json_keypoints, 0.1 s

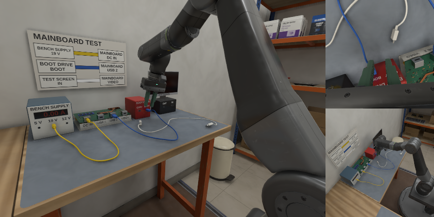R 670 -87 90, 18 14 -97, 16 97 17, 22. Base. Camera 68 310 263, 75 -61 -26, -62 -78 3
{"arm": {"points": [648.5, -103.3, 206.9, 666.4, -107.2, 86.4, 673.2, -66.5, 93.4]}, "base": [0.0, 0.0, 0.000]}

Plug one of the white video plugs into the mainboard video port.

{"arm": {"points": [634.6, -95.3, 199.5, 649.0, -85.0, 79.0, 659.5, -46.4, 90.8]}}
